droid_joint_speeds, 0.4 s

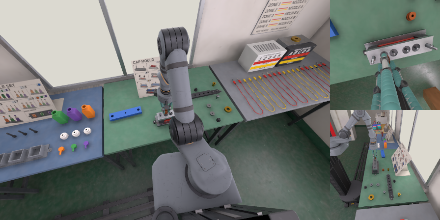R joints -21 15 39 128 -4 15 -35, 498 88 136, 0 0 -100, 60 -80 0, 24. Torso joints 872. Base. Head -8 57. Camera 9 160 893, 54 -7 -84, -13 -99 0

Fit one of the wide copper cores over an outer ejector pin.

[-0.01, 0.01, 0.02, 0.02, 0.01, -0.06, 0.02, 0.86, 0.000, 0.000, 0.000, 0.000, 0.00, 0.00]
